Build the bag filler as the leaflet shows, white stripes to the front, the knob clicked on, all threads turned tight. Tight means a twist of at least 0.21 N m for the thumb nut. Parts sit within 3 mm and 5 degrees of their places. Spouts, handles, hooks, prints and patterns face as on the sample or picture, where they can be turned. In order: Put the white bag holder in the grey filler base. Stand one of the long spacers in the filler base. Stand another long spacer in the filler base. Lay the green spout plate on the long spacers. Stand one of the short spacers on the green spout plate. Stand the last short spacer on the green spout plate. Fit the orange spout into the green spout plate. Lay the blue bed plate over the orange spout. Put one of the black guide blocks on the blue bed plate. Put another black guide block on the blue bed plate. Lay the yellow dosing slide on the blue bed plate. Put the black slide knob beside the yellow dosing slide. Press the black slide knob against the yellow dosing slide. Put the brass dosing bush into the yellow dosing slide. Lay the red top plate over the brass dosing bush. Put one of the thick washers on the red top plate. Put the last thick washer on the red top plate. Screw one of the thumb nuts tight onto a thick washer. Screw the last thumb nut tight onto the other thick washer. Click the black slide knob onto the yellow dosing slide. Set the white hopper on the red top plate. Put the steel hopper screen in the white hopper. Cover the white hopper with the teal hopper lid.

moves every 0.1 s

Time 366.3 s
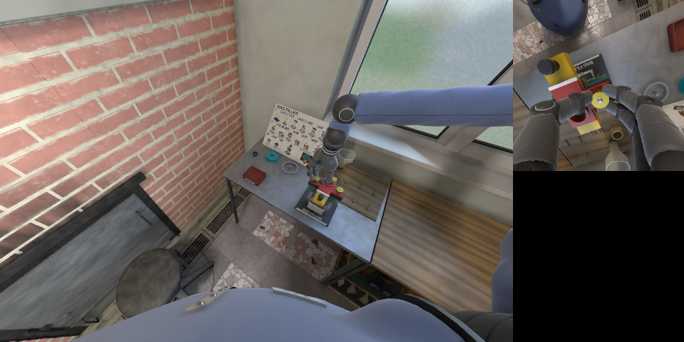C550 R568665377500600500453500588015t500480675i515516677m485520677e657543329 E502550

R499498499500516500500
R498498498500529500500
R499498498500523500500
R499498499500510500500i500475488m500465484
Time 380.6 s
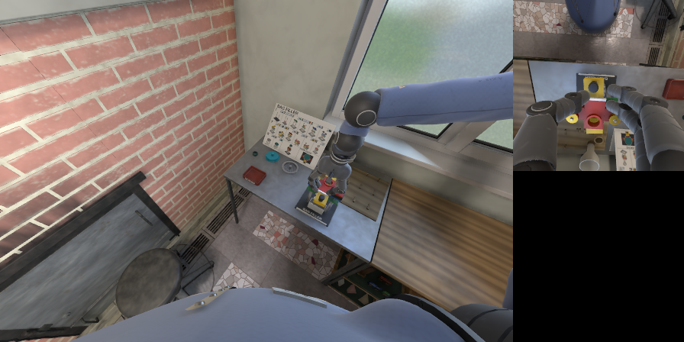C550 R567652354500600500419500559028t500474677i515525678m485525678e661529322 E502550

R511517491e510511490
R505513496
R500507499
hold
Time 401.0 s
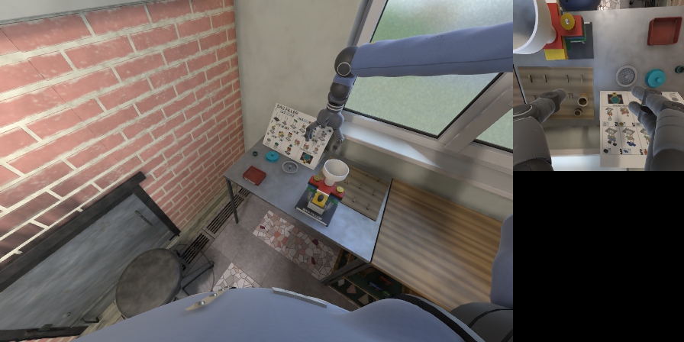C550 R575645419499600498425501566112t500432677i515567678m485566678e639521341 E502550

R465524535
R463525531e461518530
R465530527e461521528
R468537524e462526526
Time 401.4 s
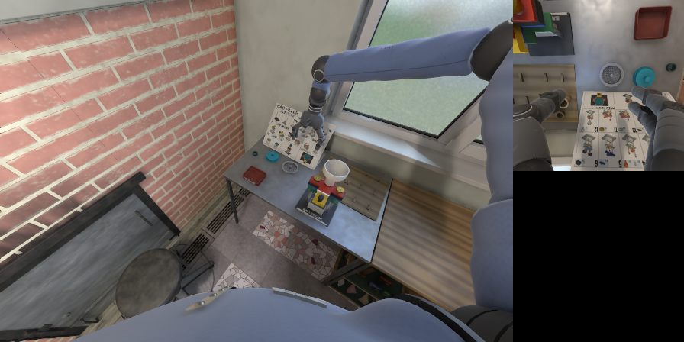C550 R562656433500600498425501566112t500432677i515567678m485566678e623528354 E502550

R475544518502499500500
R480548514
R487551509
R490553506e481538511
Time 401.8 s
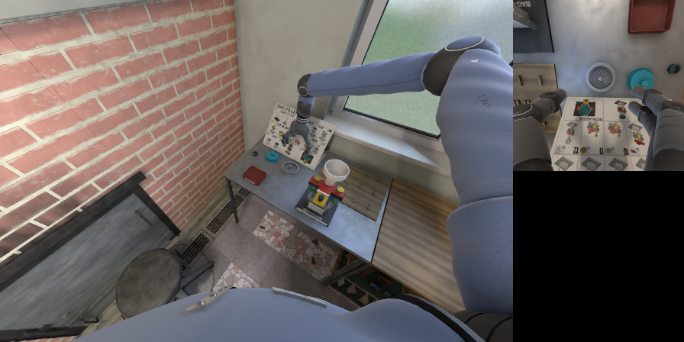C550 R554676440500600499424501565112t500432677i515567678m485566678e612541361 E502550

R494554502
R496554499
R499548498e487534506
R499540498
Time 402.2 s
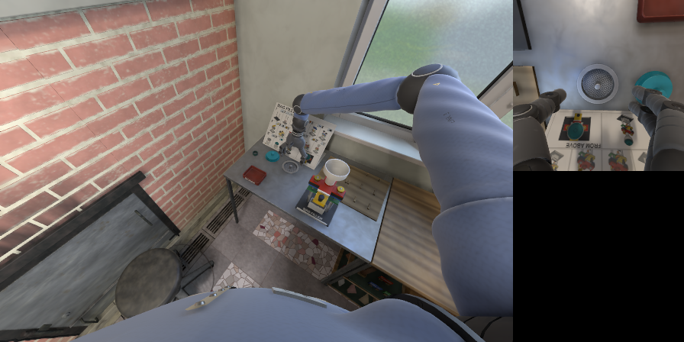C550 R553698440500600499424501565112t500432677i515567678m485566678e606555364 E502550

R499527499
R500518498
R499507498
R499501499
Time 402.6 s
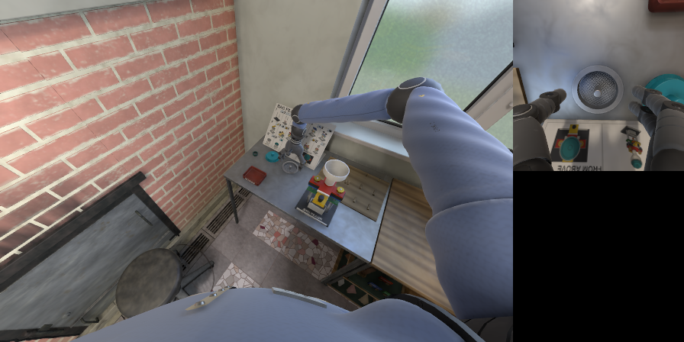C550 R552707440500600500424500565112t500432677i515567678m485566678e604561364 E502550

hold
hold
hold
R500504499500500499500
R500510499t500501500i500499500m500499500
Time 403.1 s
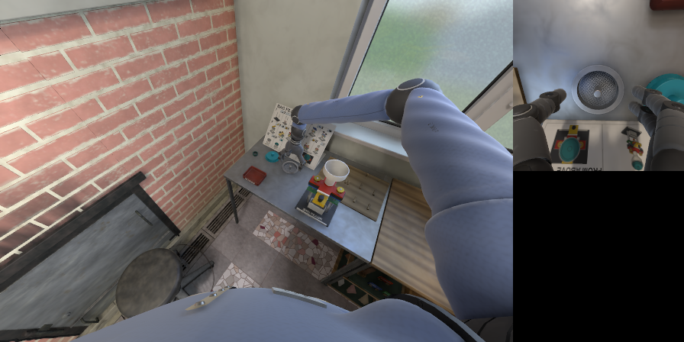C550 R553709441500600500424500565112t500432677i515567678m485566678e604562364 E502550

R500514499
R500514499
R500513499i500499500
R499509499
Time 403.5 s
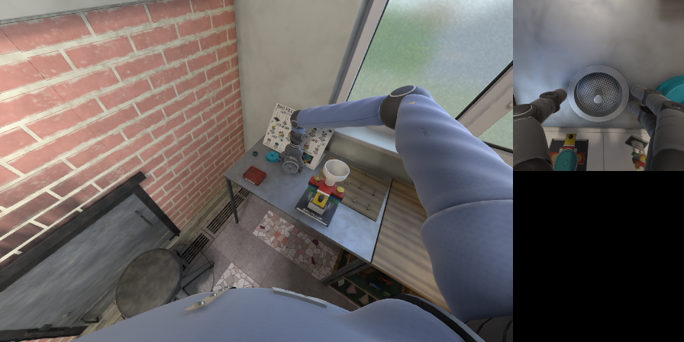C550 R553715441500600499424501565110t500433677i515566678m485566678e602567364 E502550

R499505499
hold
hold
Rt500504500i500495500m500496500
Rm500495500
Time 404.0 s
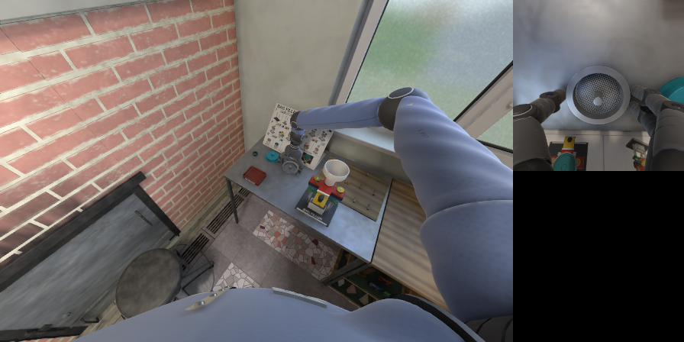C550 R553716441500600500424500565110t500433677i515566678m485566678e601568364 E502550

Rt500504500i500495500m500495500
Rt500503500i500494500m500495500
Rt500498500i500499500m500499500
Rt500503500i500497500m500497500
Rt500509501i500494501m500494501
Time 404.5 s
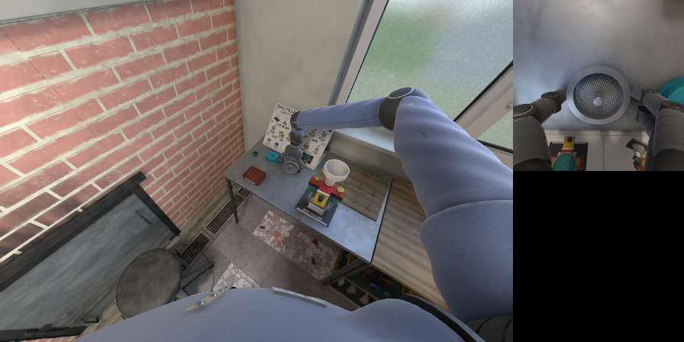C550 R553716441500600500424500565103t500435676i515561678m485561678e601568364 E502550

Rt500513501i500491501m500491501
hold
Rt500513500i500489500m500489500
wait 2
R499492499
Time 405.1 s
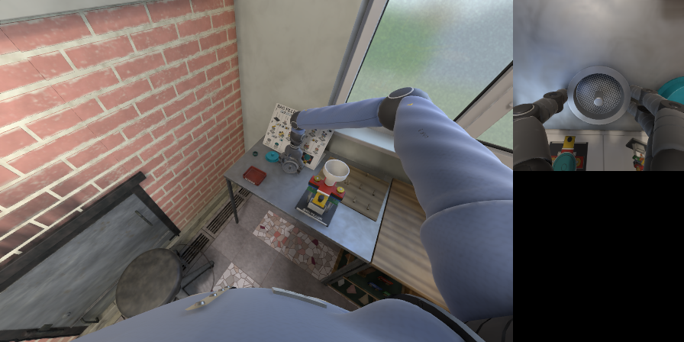C550 R553716441500600500424500565099t500438677i515559678m485560678e601568364 E502550

R499484499e499492502
R499473499e502483501
R499464498
R499453499
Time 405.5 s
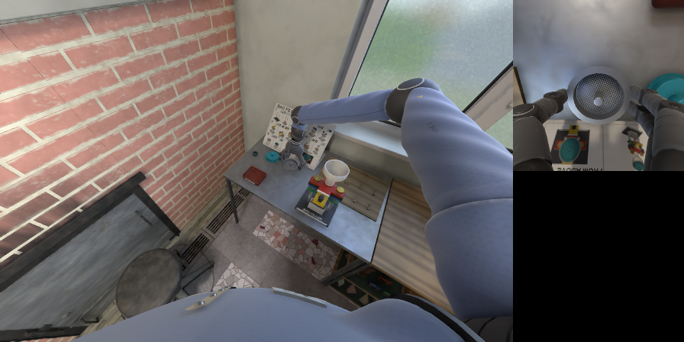C550 R553709441500600500424500565099t500438677i515559678m485559678e604560364 E502550

R499447499
R499442500
R499442499e506465498
R500443498e504464497
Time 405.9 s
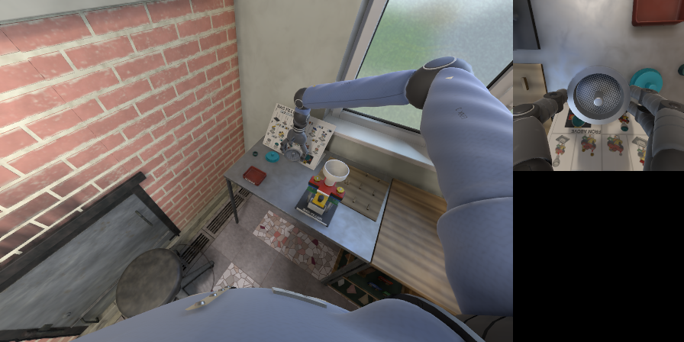C550 R553687441500600501424500565099t500438677i515559678m485559678e610547362 E502550

R500442497e506466495
R502446491e509472493
R505443487e514470490
R509448479e520472486
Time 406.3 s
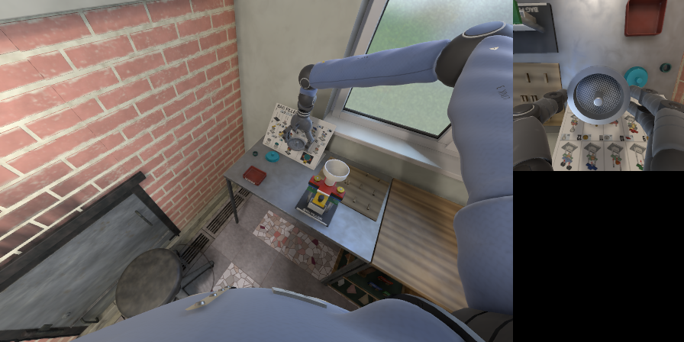C550 R554661438500600500424500565099t500438677i515559678m485559678e616531358 E502550

R511452473e525475482
R515458466e528476479
R517464461e531479476
R519469457499501500500
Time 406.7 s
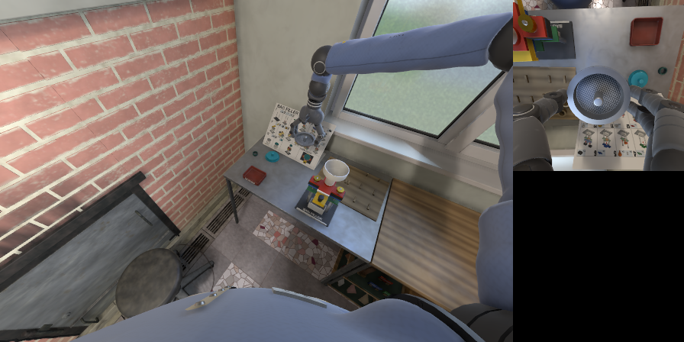C550 R560643425500600501424500565099t500438677i515559678m485559678e629520348 E502550

R520474454
R521478453
R522480452e533490469
R521480452
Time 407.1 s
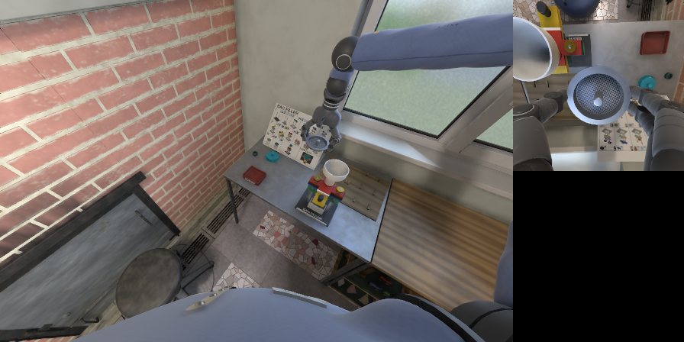C550 R569633405500600501425499566099t500438677i515559678m485559678e644515334 E502550

R521481452
R522483450
R522487451e531498463
R519496457e523491468
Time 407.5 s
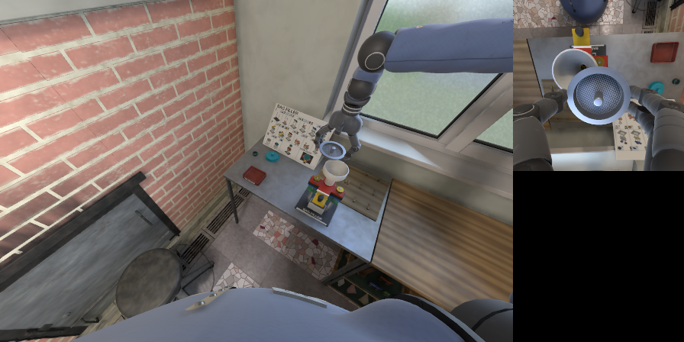C550 R577627388500600501425499566099t500438677i515559678m485559678e659513318 E502550

R515504465e516491475
R508510479
R502512491
R500508497
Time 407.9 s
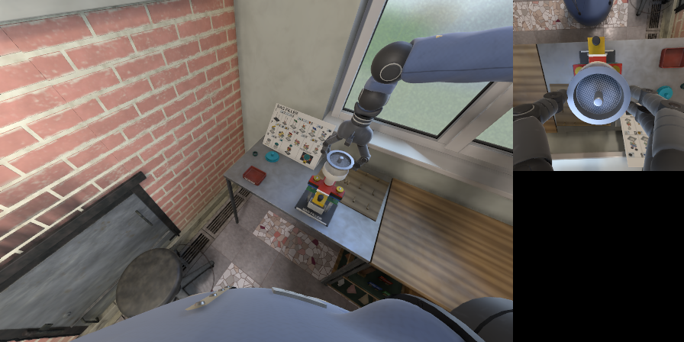C550 R583631376500600500425500566099t500438677i515559678m485559678e663511313 E502550

hold
hold
hold
hold
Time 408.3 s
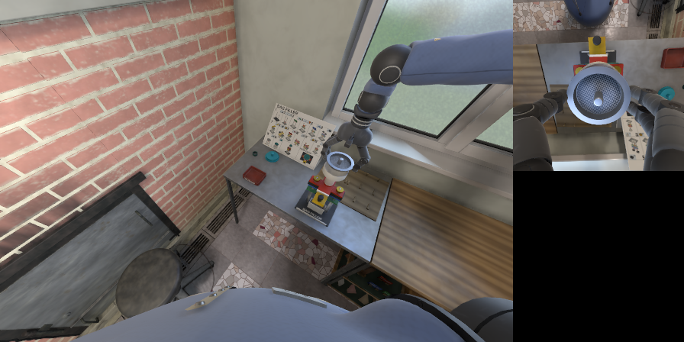C550 R583631375500600500425500566099t500438677i515559678m485559678e663512312 E502550

hold
hold
hold
R496502497
R494505494499500499500
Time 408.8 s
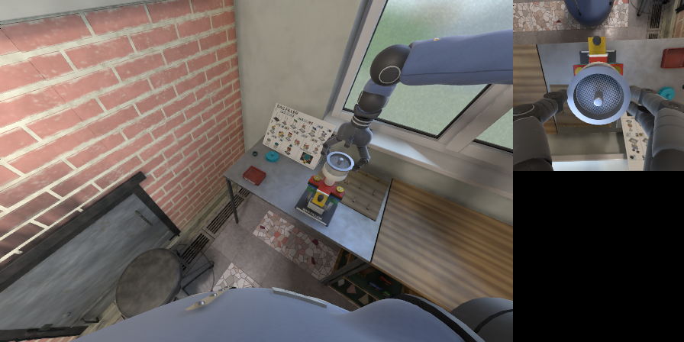C550 R583632375500600500425500566099t500438677i515559678m485559678e663512312 E502550

R495507495
R497507497
R498506498
R499504499
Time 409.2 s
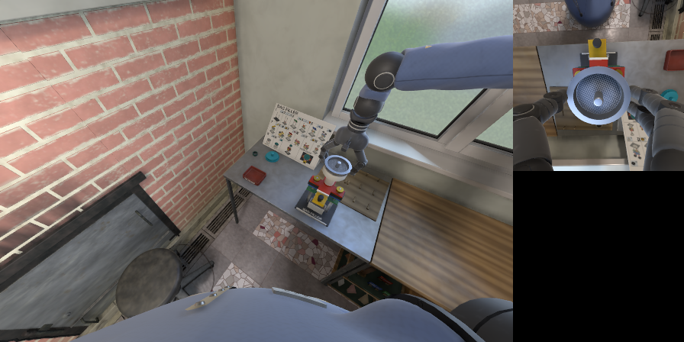C550 R582635374501600499425502566099t500438677i515559678m485559678e662513314 E502550

R499503499
R499502499
hold
R498499499
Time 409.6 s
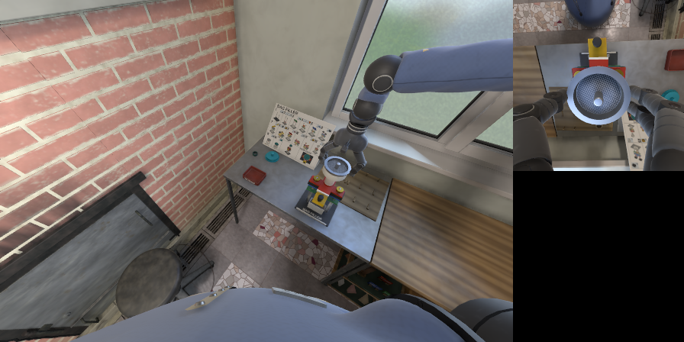C550 R582637374501600499425501566099t500438677i515559678m485559678e662514315 E502550

hold
hold
R499500499
R499503499
R499504499
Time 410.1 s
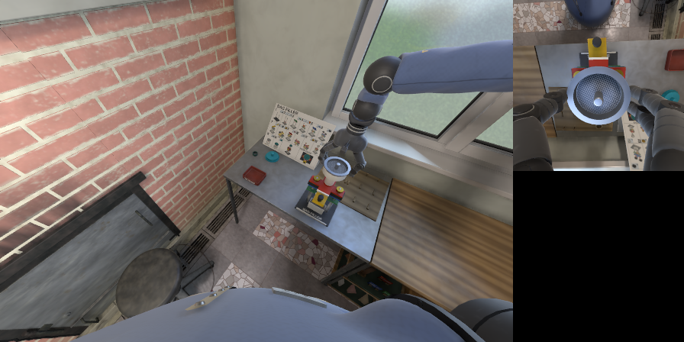C550 R582638374501600499425501566099t500438677i515559678m485559678e662515315 E502550

R499504499
hold
hold
hold
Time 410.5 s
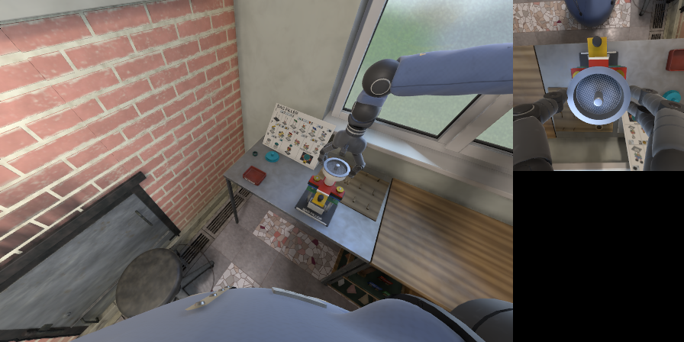C550 R582639374501600499425501566099t500438677i515559678m485559678e662516315 E502550

hold
R498499499t500506500i500495500m500495500
Rt500501500i500500501m500500501
Rt500499500i500502500m500502500
Rt500498500i500503500m500503500
Rt500496500i500503500m500503500
Ri500503500m500503500
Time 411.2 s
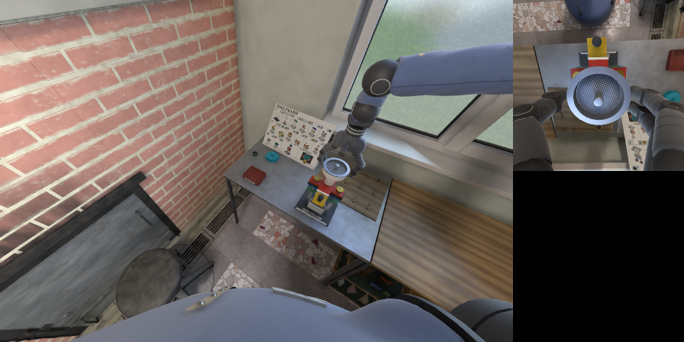C550 R582640374501600499425501566106t500434677i515562678m485563679e662516316 E502550

Ri500503500
hold
Rt500501500
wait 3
R499492499e501496497
R499484499e501492495
